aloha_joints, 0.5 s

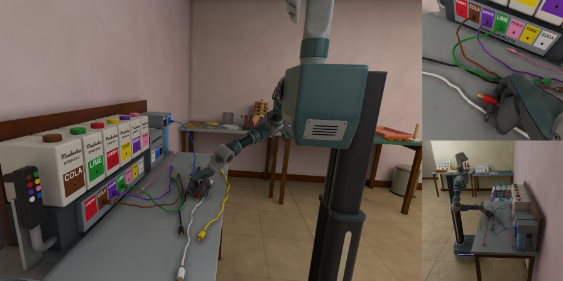R joints 3 60 -43 116 23 -35 64, 405 -164 817, -2 36 -93, 100 4 0, 2, tips 19 33 106, 19 58 108, 6 44 65, -10 41 57, -22 41 52. Torso joints 781. Base. Camera 265 730 1290, 10 -97 -23, -99 -11 3
[0.046, 1.054, -0.755, 2.018, 0.401, -0.605, 1.110, 0.03, 0.019, 0.033, 0.106, 0.019, 0.058, 0.108, 0.006, 0.044, 0.065, -0.010, 0.041, 0.057, -0.022, 0.041, 0.052, 0.781, 0.000, 0.000, 0.000]

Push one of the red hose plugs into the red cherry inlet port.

[0.069, 1.006, -0.664, 2.156, 0.348, -0.862, 1.253, 0.00, 0.019, 0.043, 0.102, 0.021, 0.047, 0.103, 0.006, 0.045, 0.062, -0.010, 0.042, 0.055, -0.022, 0.042, 0.051, 0.781, 0.000, 0.000, 0.000]
